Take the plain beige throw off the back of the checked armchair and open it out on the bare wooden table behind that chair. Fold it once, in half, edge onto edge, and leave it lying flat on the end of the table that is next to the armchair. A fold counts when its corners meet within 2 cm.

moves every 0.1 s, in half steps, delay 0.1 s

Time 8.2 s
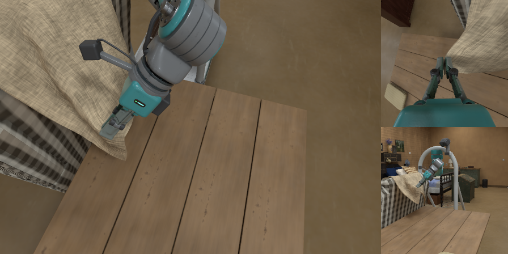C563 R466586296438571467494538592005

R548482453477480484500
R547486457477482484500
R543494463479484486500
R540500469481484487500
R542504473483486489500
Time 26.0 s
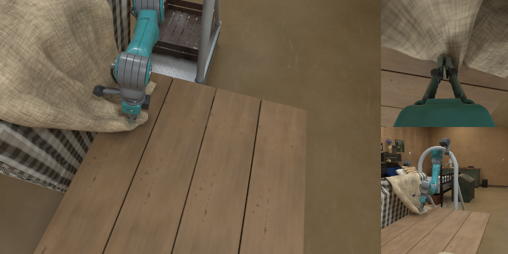C563 R457649338479598500504501600003

hold
hold
hold
R500498502500500500521
hold
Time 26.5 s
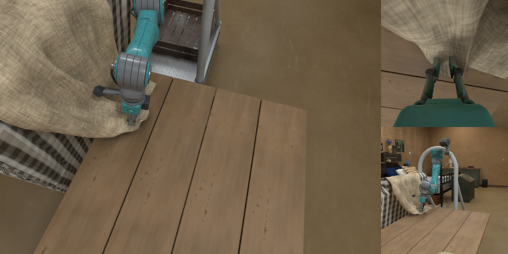C563 R457650338479598500504501600021

hold
R500496502
R500496502500500500519
R502492502
R504488502496500502500
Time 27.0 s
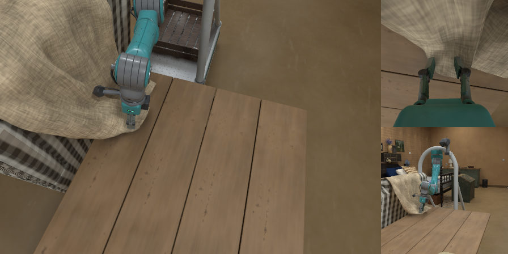C563 R457650338479598500504501600049

R508474501492500501500
R512460499490498503500
R514450497488496503500
R516446497486494503518
R518450497482486505500
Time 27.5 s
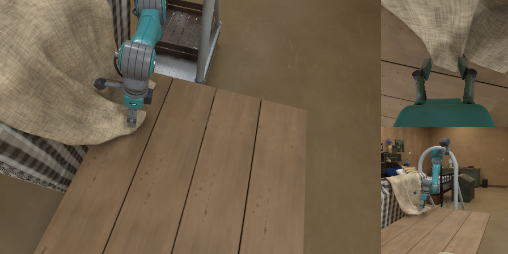C563 R460642338478597492502508600061

R522456500477472508530
R524464504475458514500
R526470504473448518500
R528474506474442522500
R528472506478440528500
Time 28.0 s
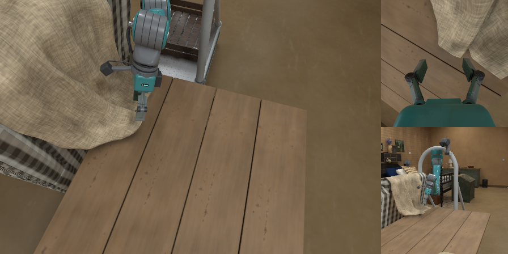C563 R466631337475590465471528591088

R530472506480442533500
R529472508479444535500
R531472508479446539500
R531472508481448543500
R529470508483450545500
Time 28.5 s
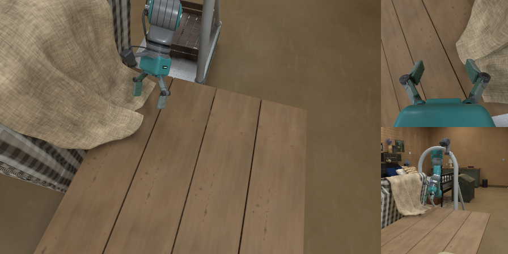C563 R474624339478573435420525555090

R529470508483452545500
R522480506488468533500
R508490503495486514500
hold
hold
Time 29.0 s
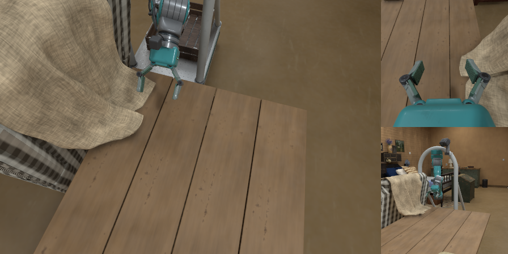C563 R481619340481557420403500523090

R463508487505524486470
R426518472510546475500
R414524470512552473500
R418530472514554473500
R420536472516554477500
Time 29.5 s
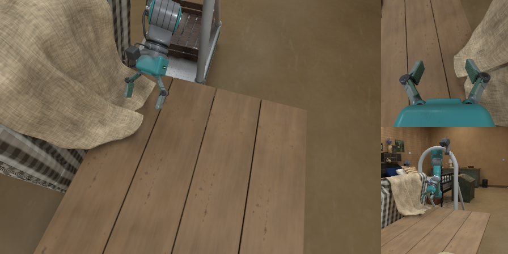C563 R468622335471566430413512547087

R424540474517552481500
R428546477519552485500
R430548477523552488500
R436550477527548490500
R439548479529544492500
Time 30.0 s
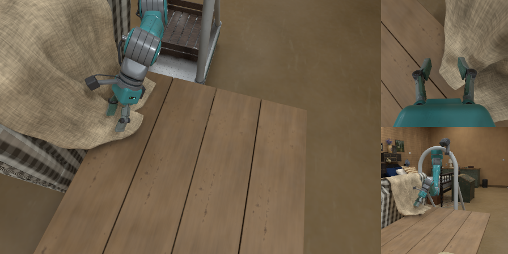C563 R447635327456582463450512586060

R461532489520530495500
R484510499
hold
hold
R507518490
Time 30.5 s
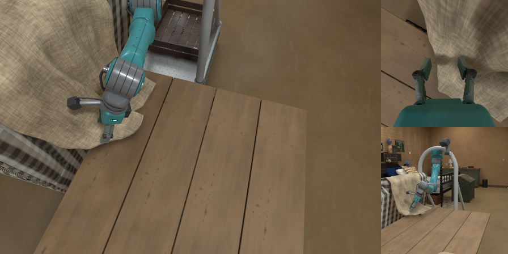C563 R438643324453587486471500596060

R510538479
R507540482
R503528490500500500494
R502518498
R502508502498500500485
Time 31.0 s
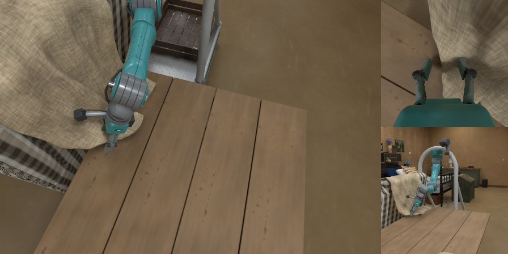C563 R439651320453587486470500596061

hold
R499502508500500500475
R499502512
R499504512498500498490
R499502514
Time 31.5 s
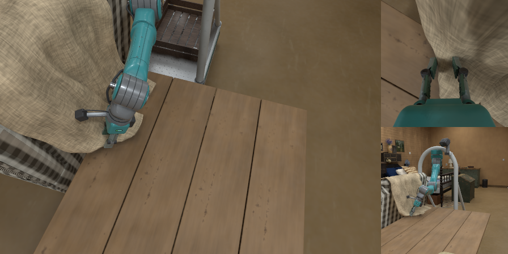C563 R439651321452587486471499596036

R499502514500500500490
R499502514500500500500
R499502514500500498490
R497502516
R497500514500500500494
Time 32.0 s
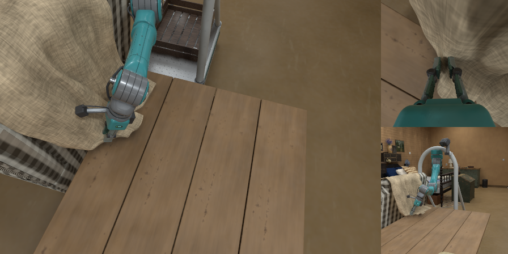C563 R439651324453587486471500596012

R497500512
R497500512
R497500512
R499500510
R499500508500500498490
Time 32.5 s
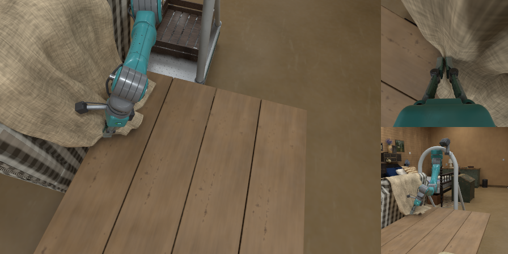C563 R438651326453587486470500596005

hold
hold
hold
hold
hold
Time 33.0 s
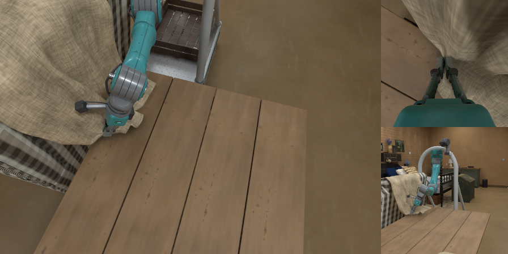C563 R438651327453587486471500596004

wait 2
R507482490506500502500
R516464479514500505500
R522454474516498505500
R522454472512496505500
R525454464506490504500
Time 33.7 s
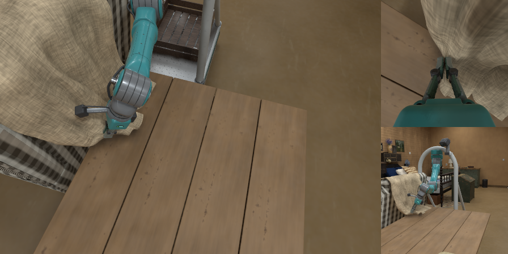C563 R441645323450587493470491595004

R529456454500484504500
R532456448494480504500
R530456444490478505500
R530460444490478505500
R534464444488476503500
